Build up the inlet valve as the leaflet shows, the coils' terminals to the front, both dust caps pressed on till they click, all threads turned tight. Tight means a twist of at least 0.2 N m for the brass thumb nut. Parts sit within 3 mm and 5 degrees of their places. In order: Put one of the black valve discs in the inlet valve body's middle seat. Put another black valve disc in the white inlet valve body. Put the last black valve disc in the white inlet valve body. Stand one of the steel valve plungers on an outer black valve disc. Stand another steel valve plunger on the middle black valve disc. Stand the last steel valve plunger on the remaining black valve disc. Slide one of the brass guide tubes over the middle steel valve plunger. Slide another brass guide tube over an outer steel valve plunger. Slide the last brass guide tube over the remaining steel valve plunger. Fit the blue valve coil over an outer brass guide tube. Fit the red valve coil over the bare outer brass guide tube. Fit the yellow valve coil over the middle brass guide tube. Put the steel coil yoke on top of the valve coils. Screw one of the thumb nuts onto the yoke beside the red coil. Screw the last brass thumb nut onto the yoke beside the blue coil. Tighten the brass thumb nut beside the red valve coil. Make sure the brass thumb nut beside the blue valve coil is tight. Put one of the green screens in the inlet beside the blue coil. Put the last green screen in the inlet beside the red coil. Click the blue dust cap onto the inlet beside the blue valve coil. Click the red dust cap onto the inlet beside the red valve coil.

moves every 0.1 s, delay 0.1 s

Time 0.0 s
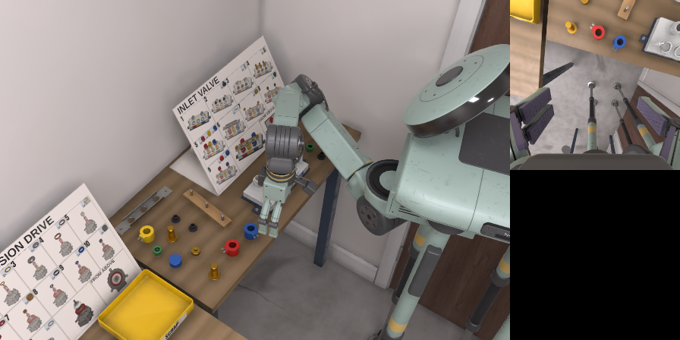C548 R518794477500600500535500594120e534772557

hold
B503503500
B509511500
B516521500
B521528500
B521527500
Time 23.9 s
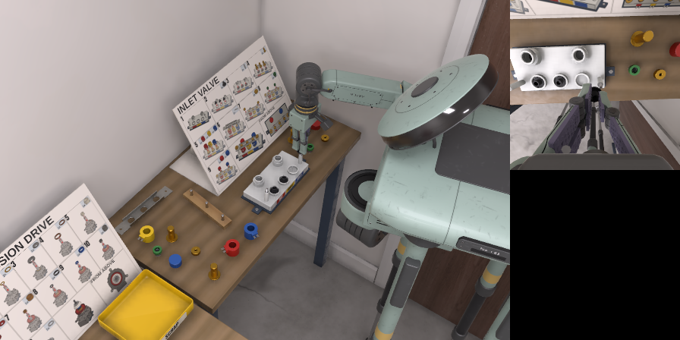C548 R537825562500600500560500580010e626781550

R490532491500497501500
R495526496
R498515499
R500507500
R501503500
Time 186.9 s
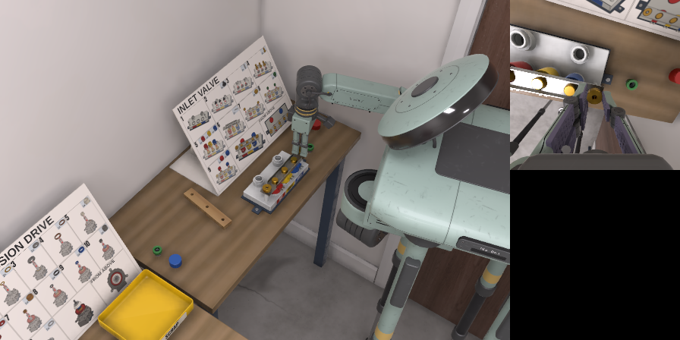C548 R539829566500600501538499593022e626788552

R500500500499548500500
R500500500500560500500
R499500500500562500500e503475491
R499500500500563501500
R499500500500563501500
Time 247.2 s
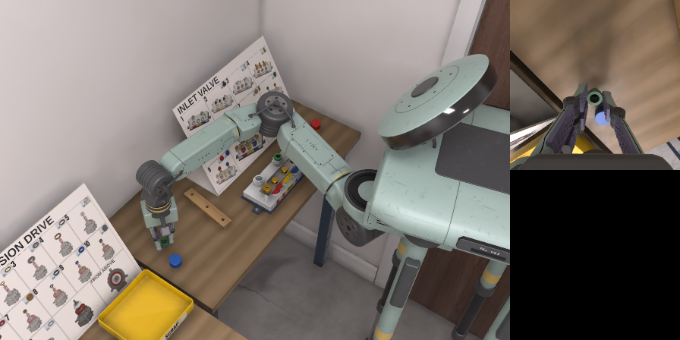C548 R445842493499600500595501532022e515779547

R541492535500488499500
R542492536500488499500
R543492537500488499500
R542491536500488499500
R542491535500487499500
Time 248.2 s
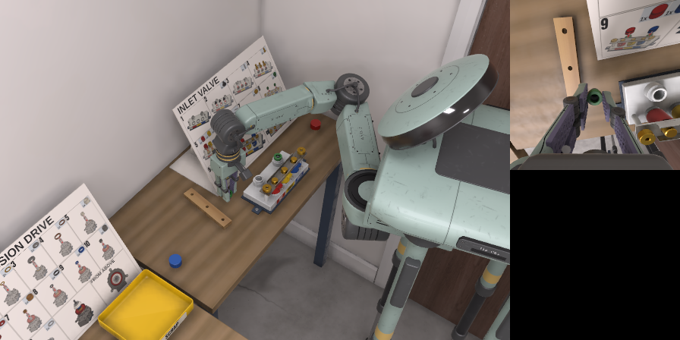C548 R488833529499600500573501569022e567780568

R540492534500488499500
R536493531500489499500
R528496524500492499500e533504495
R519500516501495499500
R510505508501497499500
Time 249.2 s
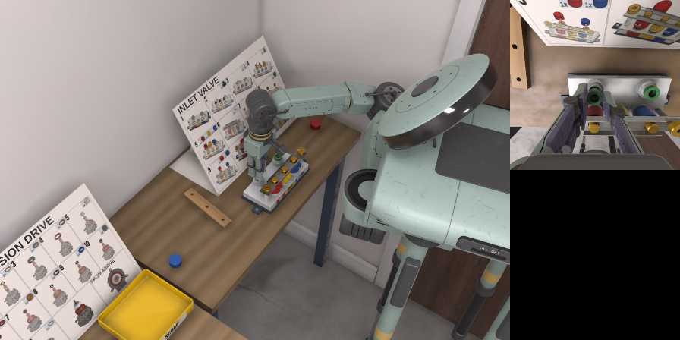C548 R508832546500600500557500582022e594786567

hold
R500501500
R500502500
R500504500
R500505500
R500506500
R500506500
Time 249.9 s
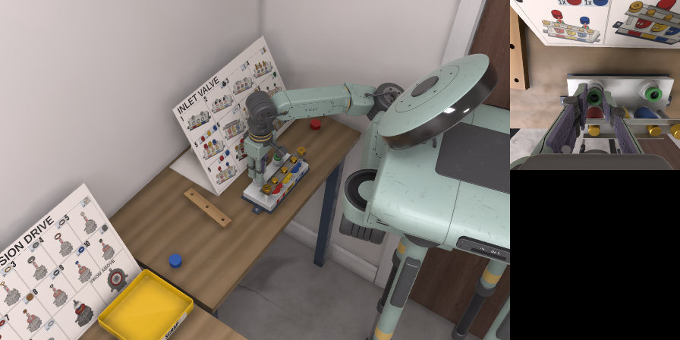C548 R508834546500600500557500582022e594787567

R500506500
R500506500
R500504500
R500502500
hold
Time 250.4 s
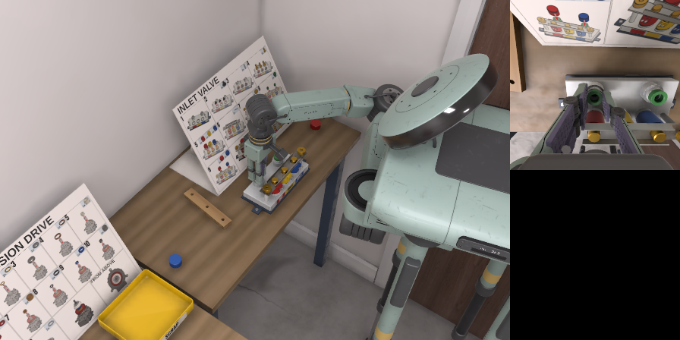C548 R508836546500600500557500582022e594788567

hold
R500501500500500500510
R500501500500500500509
hold
hold
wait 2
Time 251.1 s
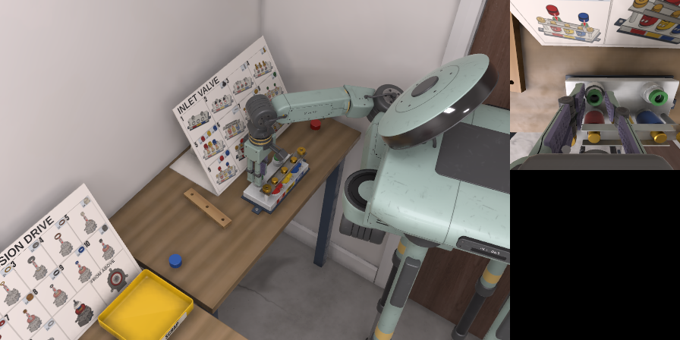C548 R508837546500600500557500582031e594788567

R499492499
R497486497500500500517
R491485490
R485491482
R476497472
R469502464
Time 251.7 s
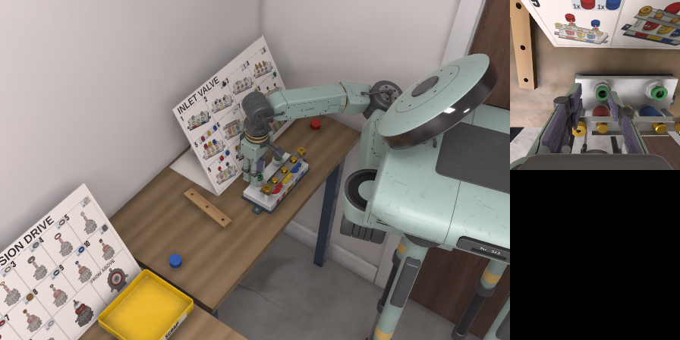C548 R504832542500600500557500582045e590785568

R465504460
R465505459499500500500
R466504459
R465504458
R465504458
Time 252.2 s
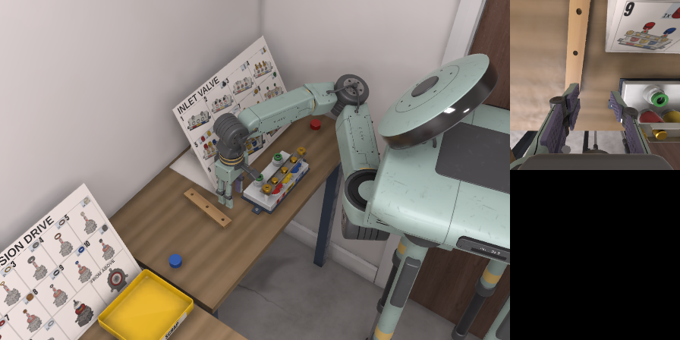C548 R487833522501600500557500582048e564781568

R465504458
R465505459
R464504458
R465504459
R464504458
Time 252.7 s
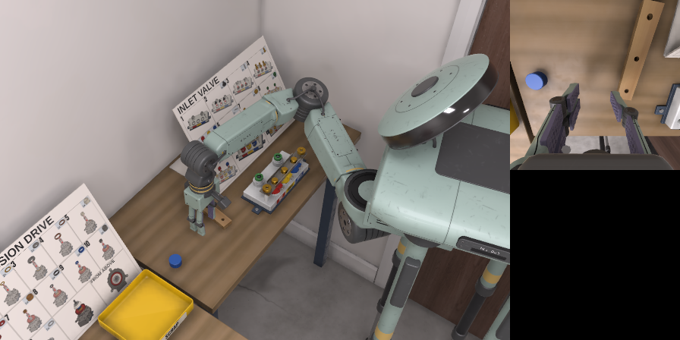C548 R469836500501600500558500582048e536778560

R467504462
R472504467
R478507475
R487510485
R494509494
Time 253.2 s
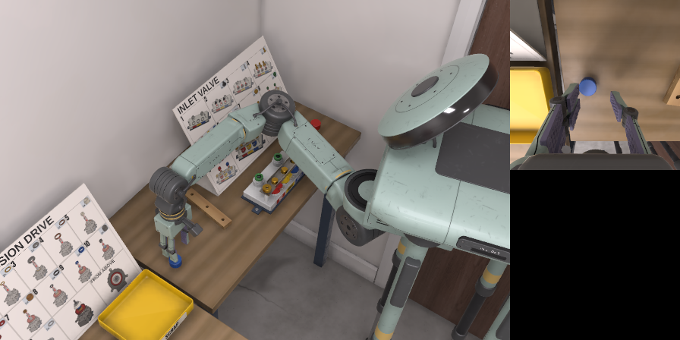C548 R453838482501600500557500582048e515779547

R498505498
hold
hold
hold
R500506501
R501512501
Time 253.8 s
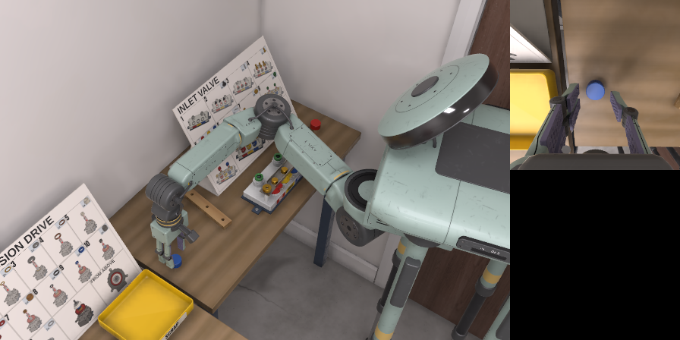C548 R452841480500600500557500582048e514780546

R501517500
R500517500
R500512500
R500506500
hold
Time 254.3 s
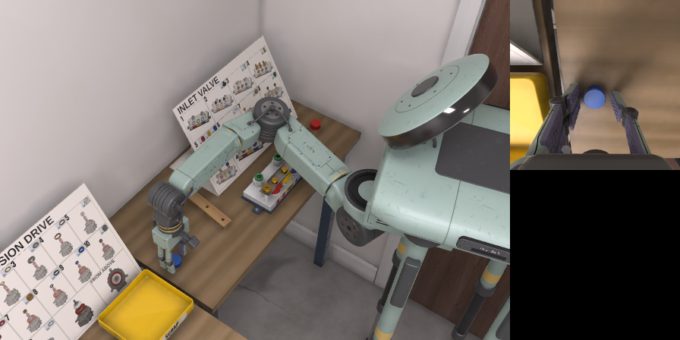C548 R452848480500600500557500582048e513784547

hold
R500500500500500500472
hold
hold
hold
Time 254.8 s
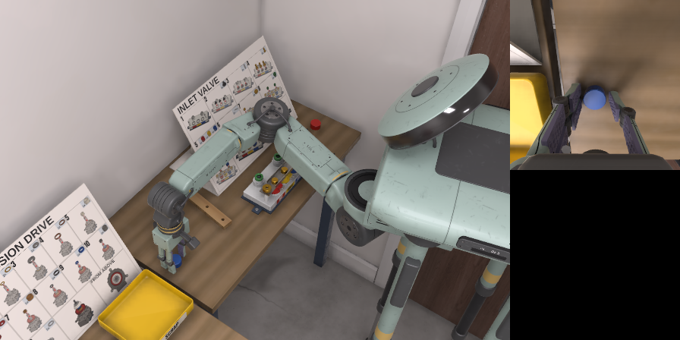C548 R452848480500600500557500582040e513784547

hold
hold
hold
hold
hold
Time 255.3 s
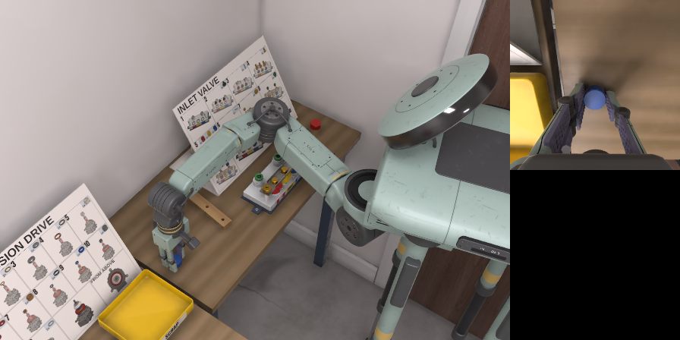C548 R452848480500600500557500582032e513784547

hold
R501494502
R504488505
R511488514
R519491523
R527491533
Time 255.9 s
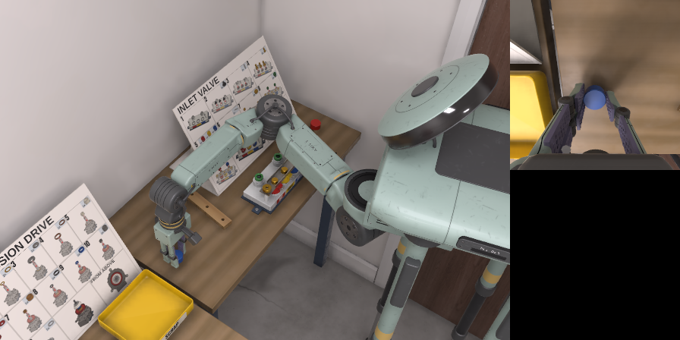C548 R454844482500600500557500582032e516782548

R532489539
R535489543
R535489543
R535489543
R535490542e553496516
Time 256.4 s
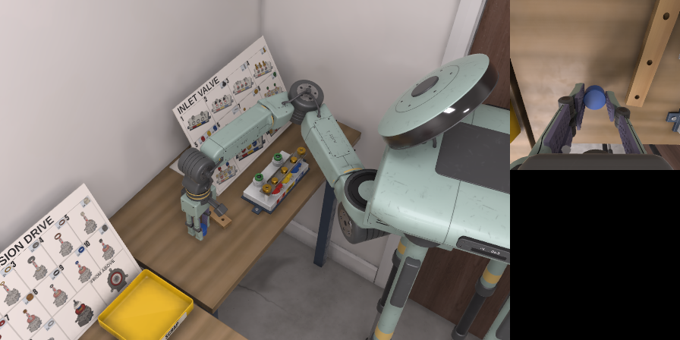C548 R470839502499600499557501582032e539780562

R535490543
R534489542
R535489544
R535489543
R535489542
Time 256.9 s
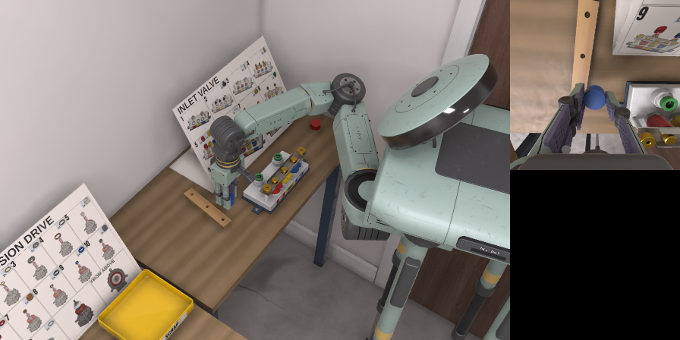C548 R488833524499600499557501582032e567780568

R535489543
R535489544
R534489543e546493489
R534489542e545486485
R533490541e541490485
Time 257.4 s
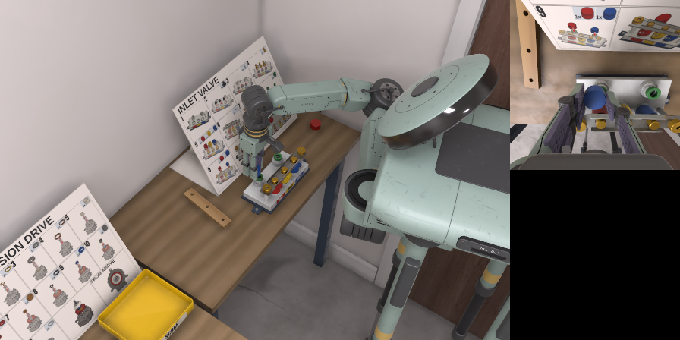C548 R506828547500600499557501582032e594782566

R531493539e533500488
R526499533e525507492
R518509523
R512518515
R505519507501500500500
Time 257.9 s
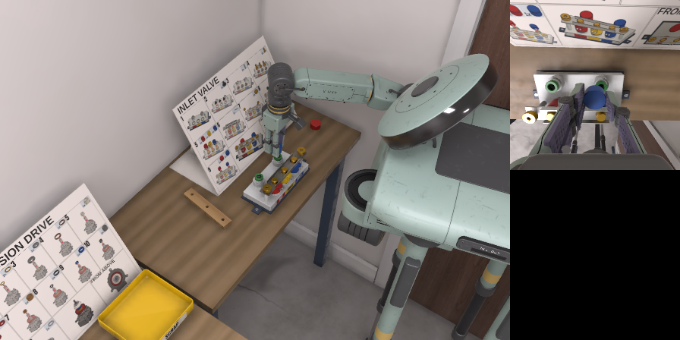C548 R521826564500600499557501582032e609782561

R501513502
R500506500
R500503500
R500501500
hold
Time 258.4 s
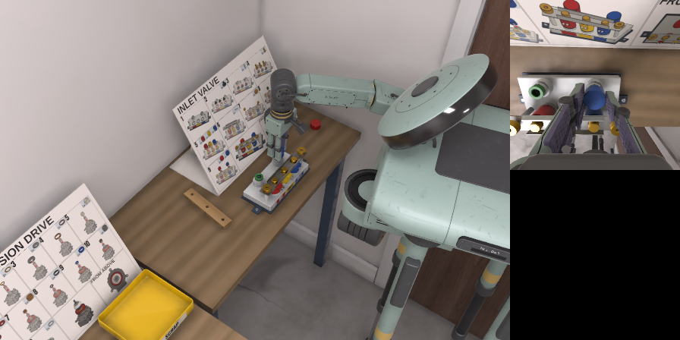C548 R522832566500600500557500582032e611785560

hold
R499501499
R499502499
R499504499
R500505500
R500505500
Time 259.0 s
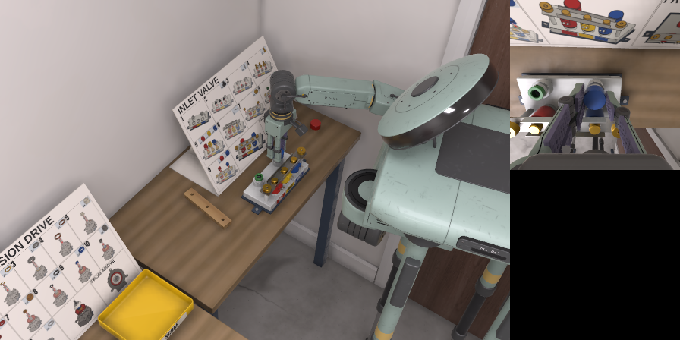C548 R522833566500600500557500582032e611786561

R500505500
R500505500
R500506500
R500505500
R500505500
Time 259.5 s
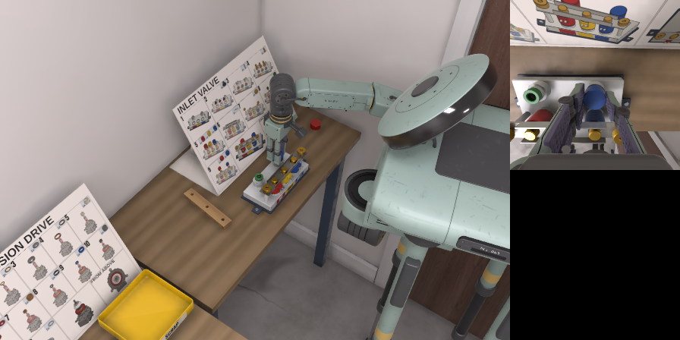C548 R522836566500600500557500582032e611787561

R500506500
R500506500
R500506500
hold
hold
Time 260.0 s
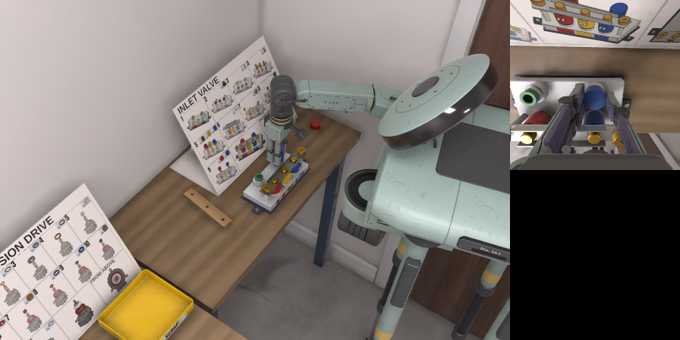C548 R522837566500600500557500582032e612788561

R500502499
R500499499
R500498499
hold
hold
R500500500
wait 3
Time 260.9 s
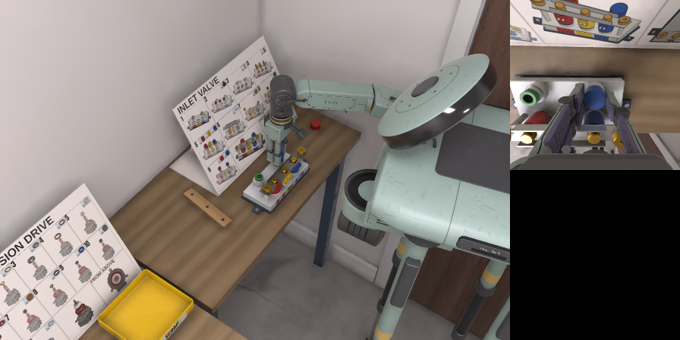C548 R522837566500600500557500582032e612788561

R500500500500500500510
R500500500500500500508
hold
hold
hold
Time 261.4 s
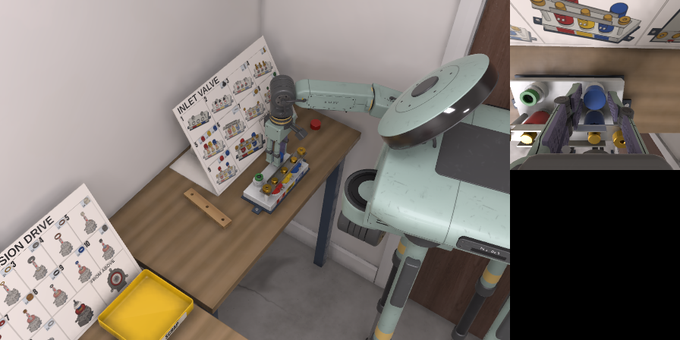C548 R522837566500600500557500582040e612788561

hold
R500490500
R501480501
R505476508500502500500
R511482516500504500508
R519494527500506500500
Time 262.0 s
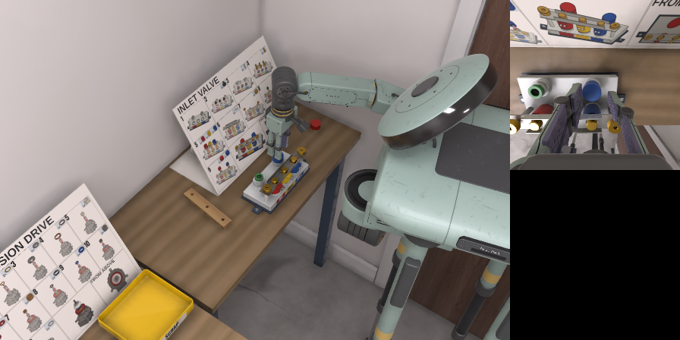C548 R523830568500600500559500581040e612785560

R525505536500507500500
R529511543500509500500
R531513546500510500500
R532513547500510499500
R531514546501510499500
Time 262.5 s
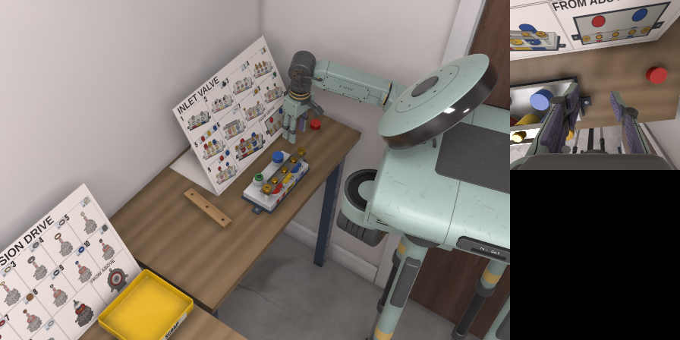C548 R537833588499600499570501571048e620788556

R531513546501510500500
R530513544501509500500
R525511537501508500500
R519509528501506499500
R511504517501504500500
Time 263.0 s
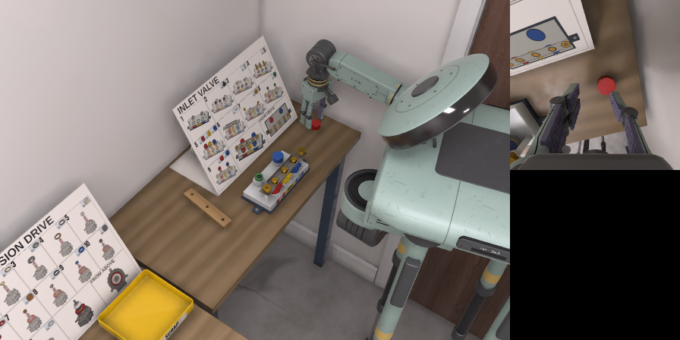C548 R552839610500600499581501559048e622792555

R505502508
hold
R500500500
hold
hold
R500506500
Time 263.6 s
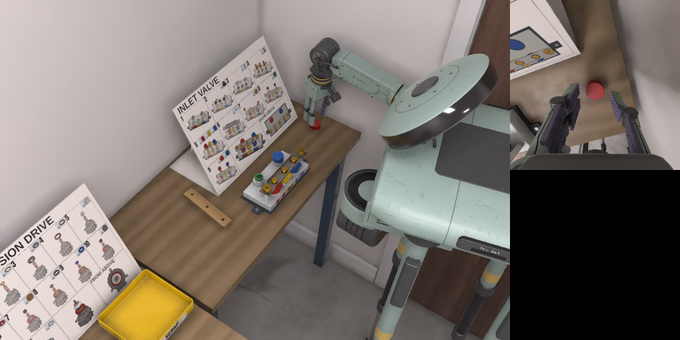C548 R554840613500600500582500557048e622793555

R500513500
R500517500
R499516500
R500512500
R500507500
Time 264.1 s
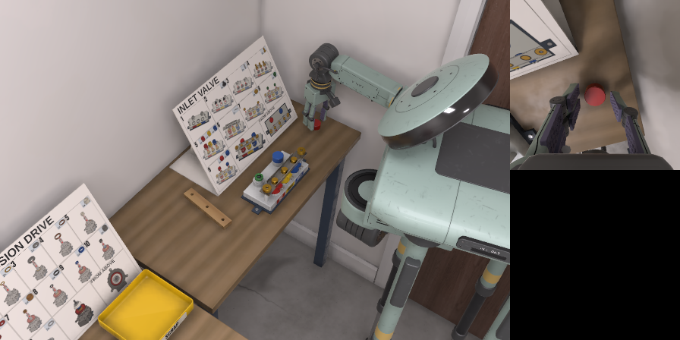C548 R554846613500600500582500557048e623796555

hold
hold
R500499500500500499472
hold
R500500500500500500500
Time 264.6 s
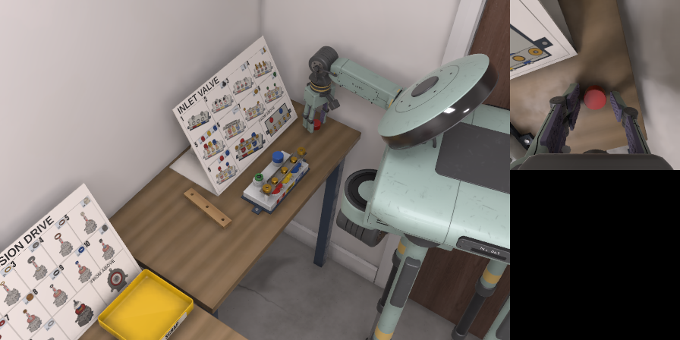C548 R554848613500600500582500557047e623796555

hold
hold
hold
hold
hold
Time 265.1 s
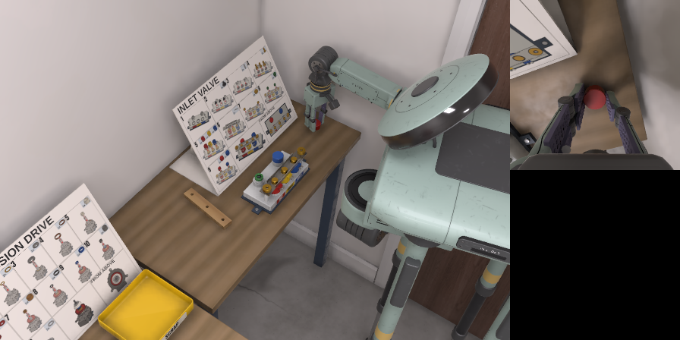C548 R554848613500600500582500557032e623796555

hold
hold
R499492500
R498483498
R494475491500499500500
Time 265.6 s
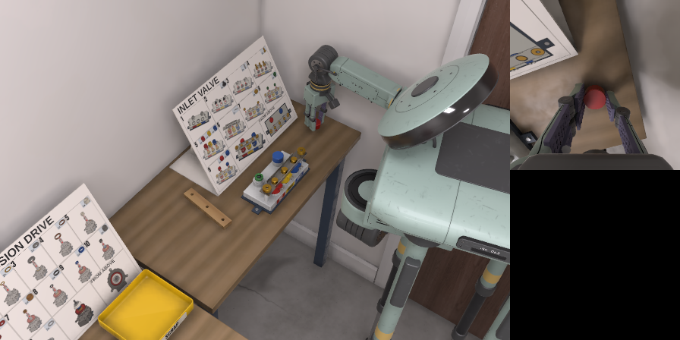C548 R554846613500600500582500557032e623796555

R489475483500497500500
R481479472500495500500
R474485463500494500500
R471489458499494500500
R470490456499494500500
